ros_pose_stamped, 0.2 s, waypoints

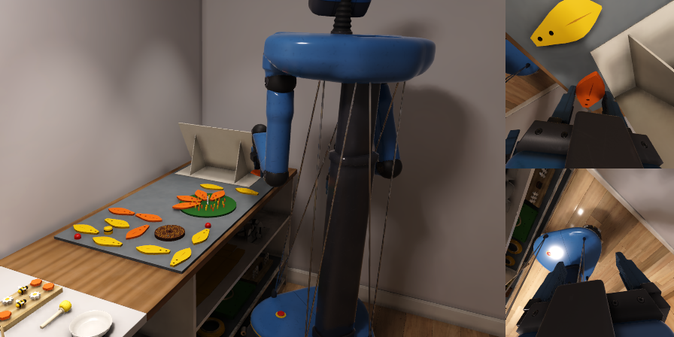R 240 -215 768, 0 0 -100, 0 -100 0, 94. L 431 111 845, 28 -18 -94, 96 8 27, 51. Base. Camera -1365 993 1527, 86 -40 -32, -41 -91 4
right_pose: {position: {x: 0.2399, y: -0.2150, z: 0.7684}, orientation: {x: 1.000, y: 0.001, z: 0.000, w: 0.000}}
right_gripper: {position: 0.0940}
left_pose: {position: {x: 0.4305, y: 0.1108, z: 0.8450}, orientation: {x: 0.677, y: 0.716, z: 0.032, w: 0.169}}
left_gripper: {position: 0.0509}
base: {forward: 0.0000, left: 0.0000, turn_left: 0.000}

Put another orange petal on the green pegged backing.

right_pose: {position: {x: 0.2400, y: -0.2149, z: 0.7685}, orientation: {x: 1.000, y: 0.001, z: 0.001, w: 0.000}}
left_pose: {position: {x: 0.4170, y: 0.1330, z: 0.8489}, orientation: {x: 0.791, y: 0.595, z: 0.069, w: 0.123}}
left_gripper: {position: 0.0411}
base: {forward: 0.0001, left: -0.0001, turn_left: 0.000}
